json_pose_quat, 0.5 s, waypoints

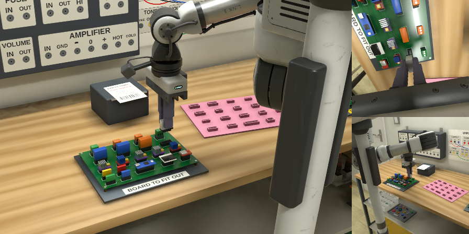R 608 -72 81, 0 0 -100, 97 -25 0, 11. Base. Camera -144 605 628, 64 -61 -47, -68 -73 2
{"arm": {"position": [0.608, -0.072, 0.081], "rotation": [0.000, 0.790, 0.613, -0.002], "gripper": 0.011}, "base": [0.000, 0.000, 0.000]}

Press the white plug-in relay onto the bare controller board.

{"arm": {"position": [0.608, -0.073, 0.068], "rotation": [-0.002, 0.788, 0.616, 0.008], "gripper": 0.000}}
